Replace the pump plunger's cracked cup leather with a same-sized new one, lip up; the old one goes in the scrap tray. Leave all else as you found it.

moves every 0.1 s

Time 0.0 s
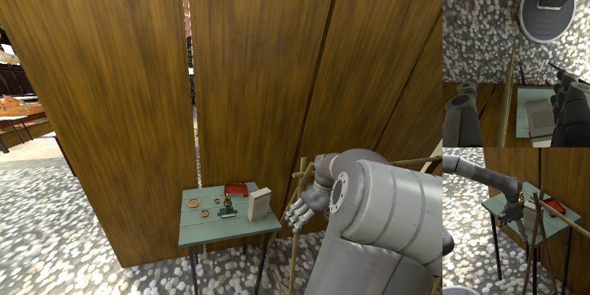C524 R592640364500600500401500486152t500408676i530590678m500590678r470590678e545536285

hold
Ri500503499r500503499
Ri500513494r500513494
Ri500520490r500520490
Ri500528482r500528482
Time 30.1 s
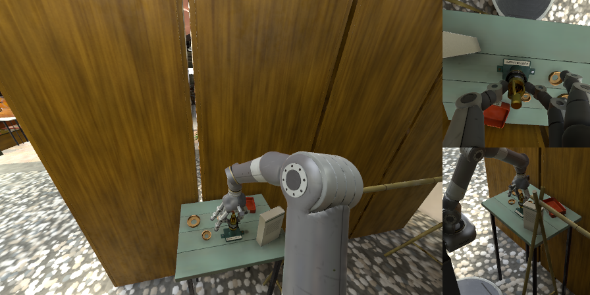C524 R510664387500600500405500470030t500472676i530595676m500525678r470605672e538543307

R500500499501450500500
R500499499501448500500
R500500499500448500500e515504504
R500500500500448500500
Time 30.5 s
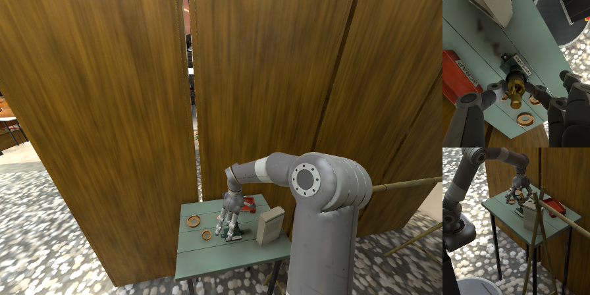C524 R510664387499600500455500411030t500472676i530594676m500525678r470605672e543544308

R501499500500448500500
R500499500500455499500
R500500500500475500500
hold
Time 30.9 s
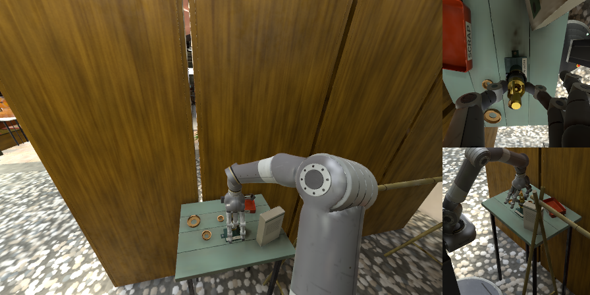C524 R510664387499600500507500400030t500472676i530594676m500525678r470605672e548546309

R500500500500500500500
hold
R501499500t500509497m500485495r500502499
R501499500500502500500t500502499m500496499r500501500
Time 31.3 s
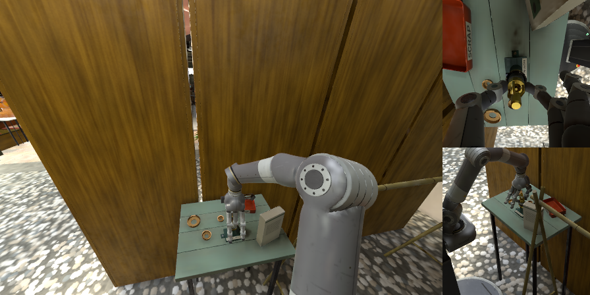C524 R510664387500600500506500400030t500472676i530594676m500525678r470606672e548546309

R500498500500504500500t500499500m500501500
R500498500500505500500t500498500m500502500
R500499500500511500500t500497500m500503500
R500499500500529500500t500495500i500504498m500505500r500503498
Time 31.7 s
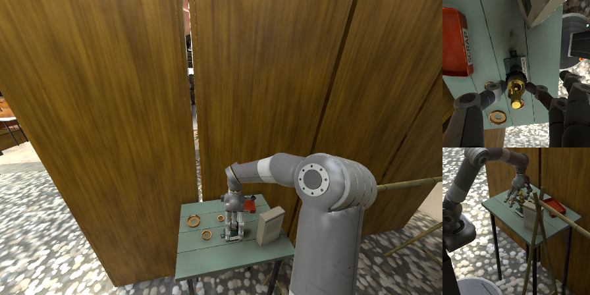C524 R510663387500600500489500401036t500469676i530594676m500529679r470605672e547545309

R500500500500545500500t500493500i500515492m500506500r500508494
R500500500500550500500t500496500i500517491r500514490
R500500499500550500500i500520487r500512492
R500500499500551500500i500517488
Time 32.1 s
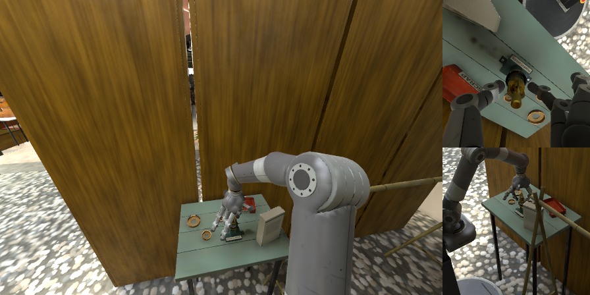C524 R510664387500600500423500436046t500464676i530614665m500534679r470615665e541543307

R500500500500551500500r500506495
R500500500500551500500i500507494r500508493
R500500500500551500500i500503497r500507494
R500499500500551500500e494499499
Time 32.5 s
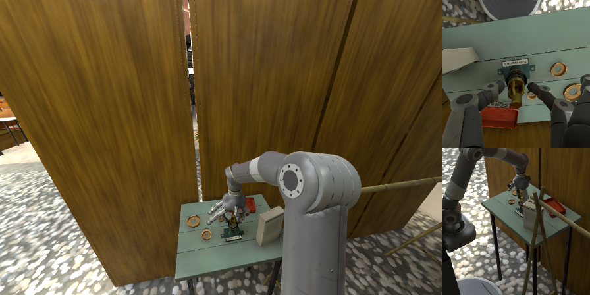C524 R510664387500600501401500511046t500464676i530623658m500534679r470623658e536542306

R500499500500551500500
R501500500500550500500r500501499
R499500499500550501500i500501500
R499500499500551501500
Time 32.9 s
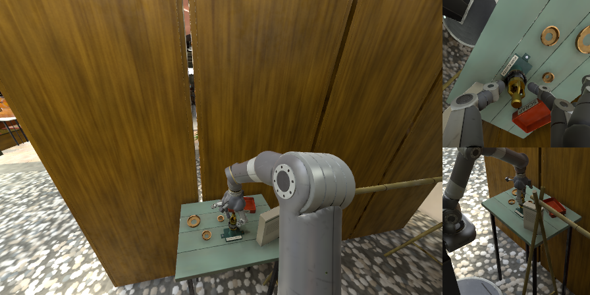C524 R510663387499600501438499579046t500464676i530625656m500534679r470624657e533542306

R500500500500551500500
R500500500499551500500
R500500500500551500500
R500500500500550500500
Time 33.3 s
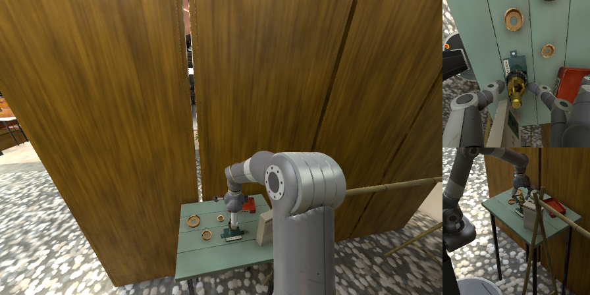C524 R510664387500600500514500599046t500464676i530625657m500534679r470624657e529541305

R500500500500550500500
R500500500500551500500
R500500500500551500500
R500500500500551500500
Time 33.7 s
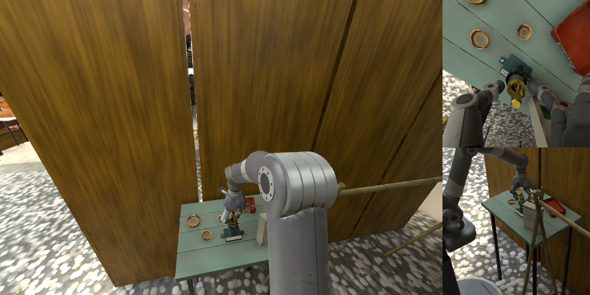C524 R510663387500600500580500559046t500464676i530625657m500534679r470624657e525541305

R500500500500544500500
R500500500500524500500
hold
hold
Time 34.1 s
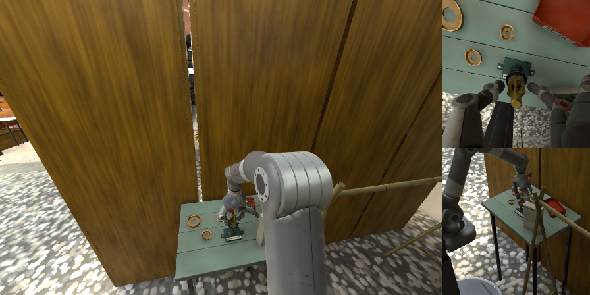C524 R510663387500600500595500531046t500464676i530625657m500534679r470624657e523541304

R500500500500498500500t500502500m500497500
R500500500500498500500t500511500m500489500
Rt500512500m500487500
R500500500500498500500t500513500m500486500
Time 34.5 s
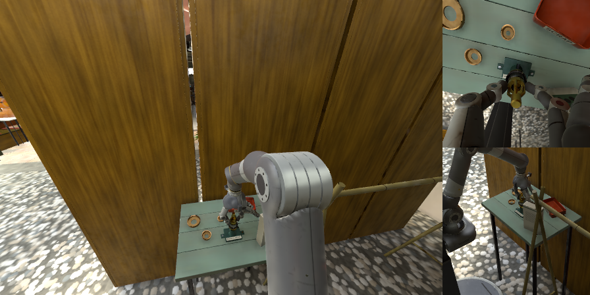C524 R510664387500600500594500533031t500471677i530625657m500526679r470624657e523541304

R500500500500480500500t500502499m500495498
R500500500500459500500t500506497i500497503m500487495r500496504
R500500500500451500500t500512495i500493506m500479491r500493506
R500500500500449500500t500514494i500492507m500476490r500493506e511501501
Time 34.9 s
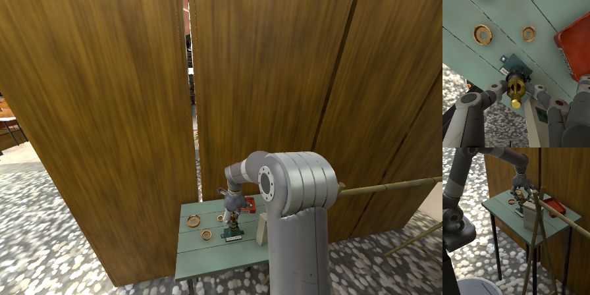C524 R510664387500600500558500581030t500472676i530621660m500525678r470620661e525541305

R500499500500449500500t500516495i500492506m500476491r500492506
R500499500500450500500t500515495i500492506r500492506
R500499500500450500500i500492506r500492506
R500499500500449500500i500492505r500492505
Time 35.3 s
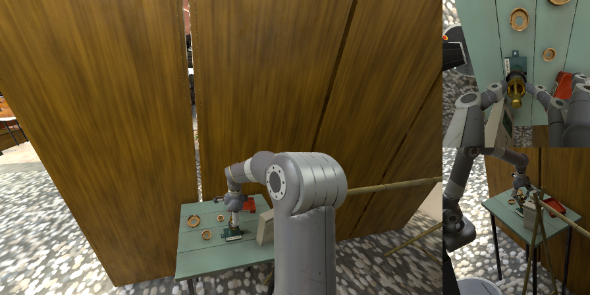C524 R510663387500600500483500599029t500472676i530612668m500525678r470611668e530541305

R500499500500450500500i500492505r500492505
R500499500500450500500i500495503r500492505
R500499500500450500500i500494503r500492504
R500499500500450500500
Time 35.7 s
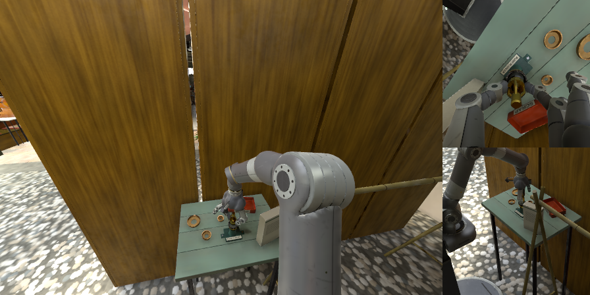C524 R510663387500600501418500558029t500472676i530603672m500525678r470601674e533542306

R500499499500450500500i500495503r500496502
R500499500500450500500i500495502r500495502
R500499500500449500500
R500499500500449499500e513502503
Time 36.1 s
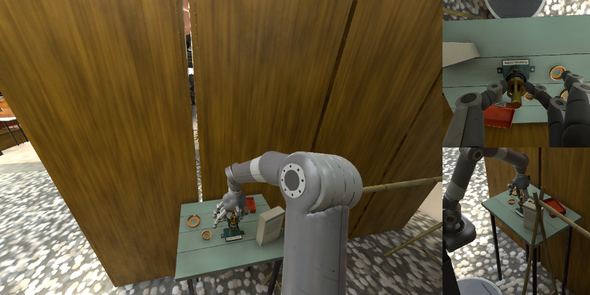C524 R510663387500600500402500482029t500472676i530597675m500525678r470596676e537542306

R500499500500450499500i500497501
R501499500500450500500
R501499500500450500500
R501499500500450500500
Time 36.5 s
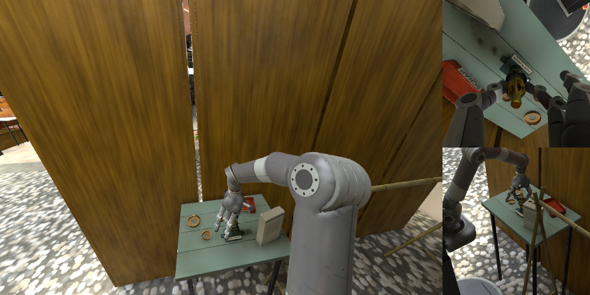C524 R510663387500600500443500418029t500472676i530595676m500525678r470595676e543544308

R501499500500450500500
R500498500500452500500
R500497500500464500500
R501495500500479500500e509502499
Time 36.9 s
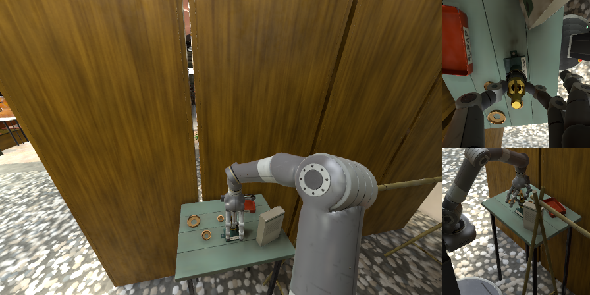C524 R510663386500600500502500400029t500472676i530595676m500525678r470595676e547545309

R501495500501491500500e507501499
hold
hold
hold
R500498500500502500500t500508498m500488496
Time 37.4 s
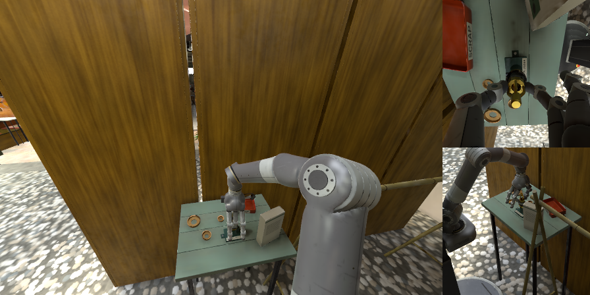C524 R510663386500600500506500400029t500472676i530595676m500525679r470595676e549546309

R500499500500503500500t500499500m500499500
R501499500500505500500t500498500m500501500
R501500500500509500500t500497500m500502500
R500500500500525500500t500496500m500503500
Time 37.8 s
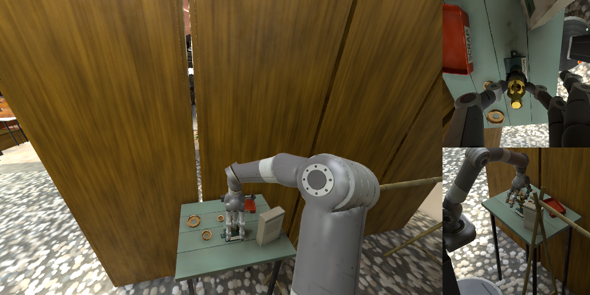C524 R511663387500600500498500400034t500470676i530595676m500527679r470595676e549546309

R499500500500543500500t500493500i500508496m500508499r500508496
R499500499500550500500t500495500i500516491m500508499r500517491
R500500499500551500500i500517491m500505499r500517490
R501500500500551500500i500516490m500501500r500516489
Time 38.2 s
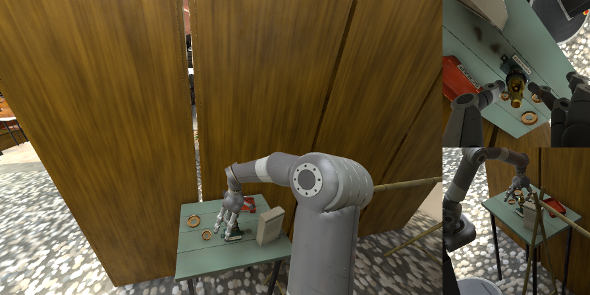C524 R510663387500600500432500427047t500465676i530608669m500535678r470609669e543544308

R500500500500551500500i500513491m500499500r500514489
R500500500500550500500i500511491r500510492
R500500499500550500500i500508493r500506495
R500500500500551500500r500503498
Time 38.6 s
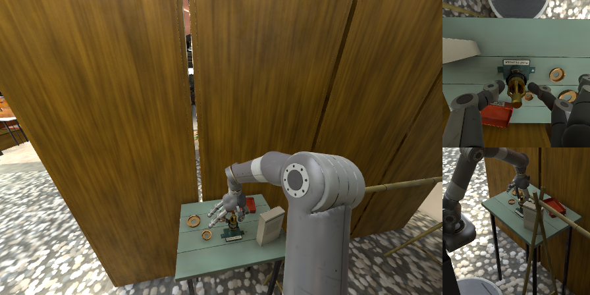C524 R510663387500600500400500497046t500464676i530622659m500534678r470622659e538542307

R500500500500551500500r500502499
R500500500500551500500r500502499
R500500500500551500500
R500499500500550500500
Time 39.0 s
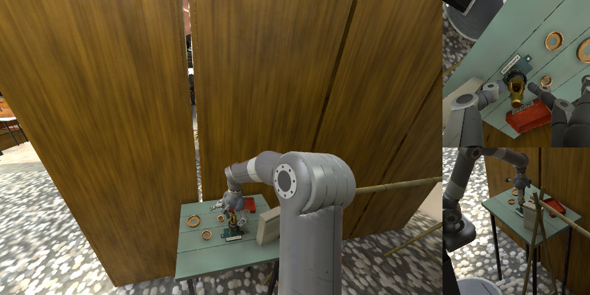C524 R511663387500600500428500570046t500464676i530624657m500534678r470625657e533542306

R500499500500550500500
R500500499500551500500
R500500500500551501500
R500500500500550500500e496500499
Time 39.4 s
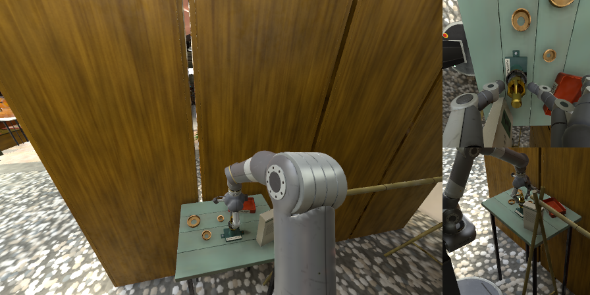C524 R511663387500600500500500600046t500464676i530624657m500534678r470625657e529541305

R500500500500550500500
R500500500500551500500
R499499500500551500500
R499500500500551500500
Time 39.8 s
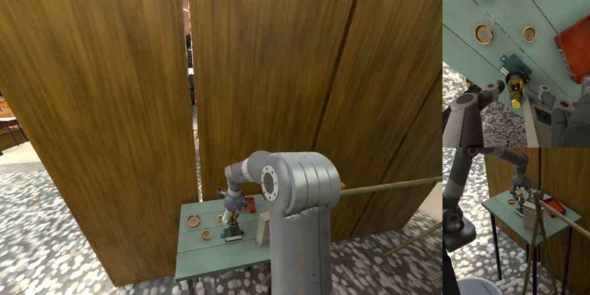C524 R510663387500600500571500570046t500464676i530624657m500534678r470625657e526541305

R500500500500547500500
R500500500500528500500
R500500500500509500500
hold
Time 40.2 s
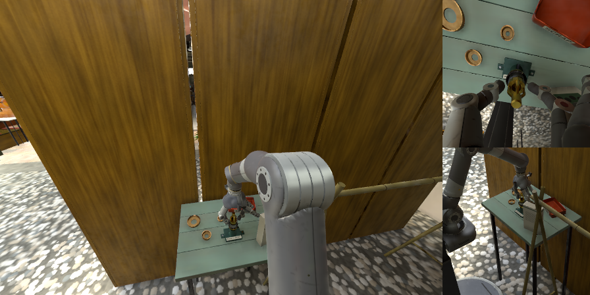C524 R510663387500600500595500531046t500464676i530624657m500534678r470625657e524541305

hold
R501500499500498500500t500505500m500496500
Rt500512500m500488500
Rt500513500m500488500
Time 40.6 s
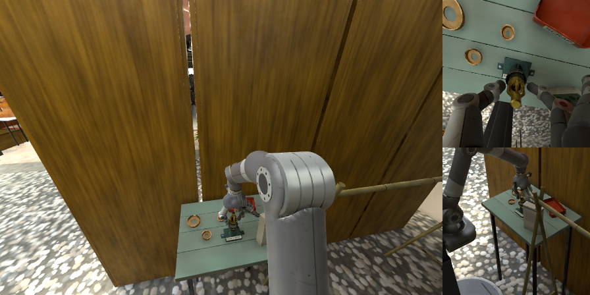C524 R511663387500600500595500533039t500468676i530624657m500530678r470625657e524541304

R500500500500497500500t500513500m500488500
R500500500500479500500t500503499m500496499
R501500500500459500500t500507497i500496503m500487495r500497503
R501501500500451500500t500512494i500493505m500479491r500493506
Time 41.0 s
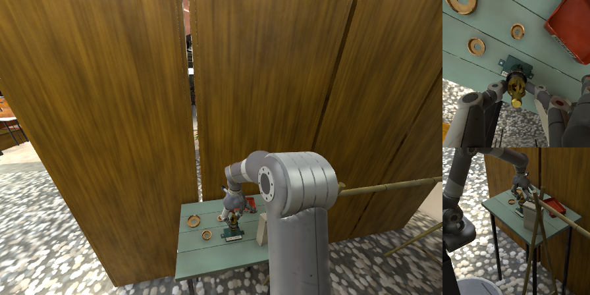C524 R511663387500600500579500561031t500472677i530624657m500526679r470624657e526541304

R500500500500450500500t500514494i500492506m500478491r500491508
R500499500500450500500t500517494i500492506m500477491r500492506
R500499500500449500500t500516495i500493505r500492506
R500499500500449500500i500492505r500493505
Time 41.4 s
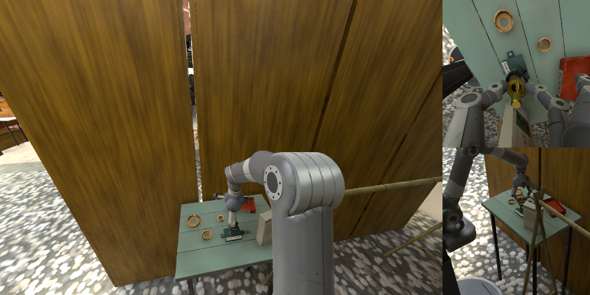C524 R511663387500600500512500599029t500473676i530614664m500525678r470611668e529541305

R500499500500450500500i500493505r500497502e511501501
R500499500500450500500i500494504
R500499500500450500500i500494504
R500499499500450500500i500493504
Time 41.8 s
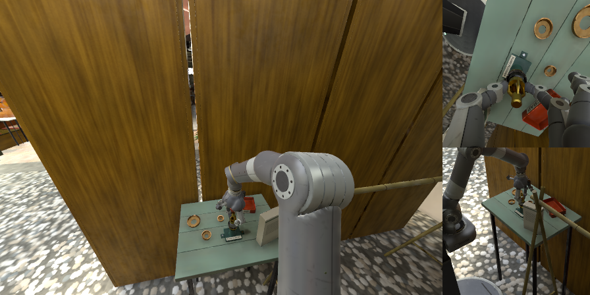C524 R511663387500600500439500579029t500473676i530607669m500525678r470605672e533542305

R500499499500450500500
R500499499500449500500i500494503
R500499499500449500500i500495503
R500499499500450499500
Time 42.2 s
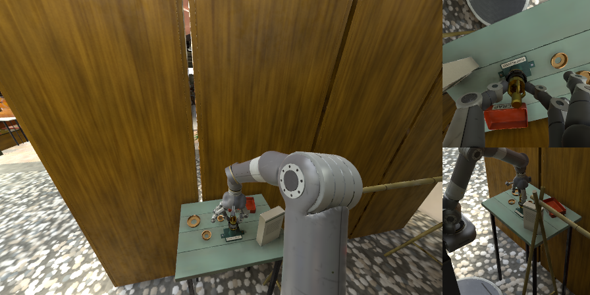C524 R511663387500600501401500512029t500473676i530600673m500526678r470605672e537542306

R500499499500450499500i500496503
R501499499499449500500
R501499499499450500500e514503504
R501499499500450500500
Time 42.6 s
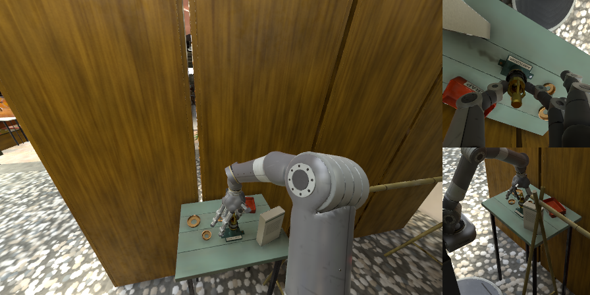C524 R510663387500600500421500438029t500473676i530596676m500526678r470605672e542543307

R501499499500450500500
R501499499500450499500
R501499499500452500500
R501497499500465500500
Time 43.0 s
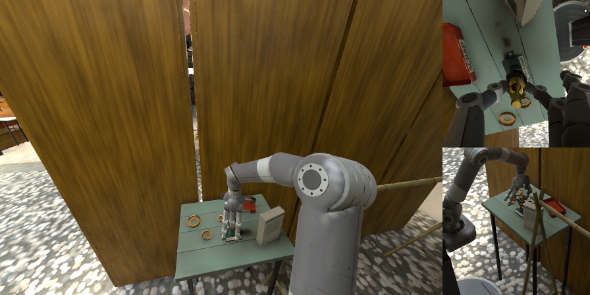C524 R510663387500600500487500401029t500473676i530596676m500525678r470605672e547545309

R501496499500479500500e508502500
R501496500500490500500e506501499
Re502500498
hold
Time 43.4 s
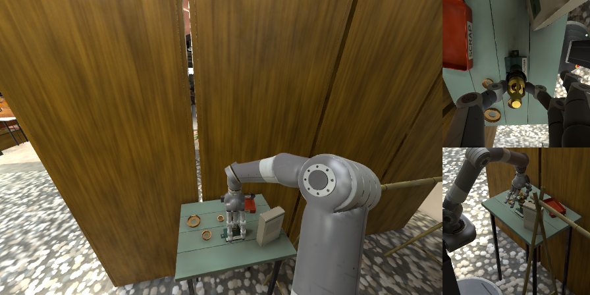C524 R510663386500600500507500400029t500473676i530596676m500525678r470605672e549546309

hold
R501498500501502500500t500512496i500499500m500482494r500502499
R501500500501504500500t500504499m500494498r500501500
R501500500500505500500t500499500i500501500m500501500
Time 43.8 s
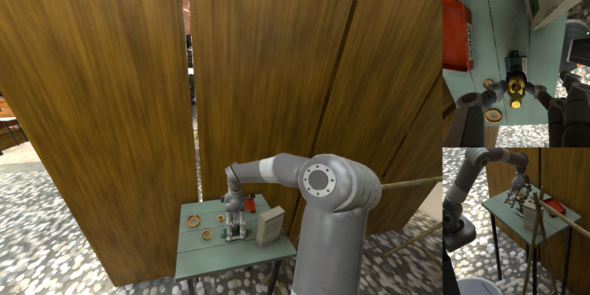C524 R510663387500600501504501400031t500472676i530595676m500526678r470606672e549546309

R501500500500509500500t500498500i500501500m500502500
R501500500500526500500t500497500m500503500
R501500499500544500500t500496500m500504500
R500500500500550500500t500493500i500514492m500507500r500509494
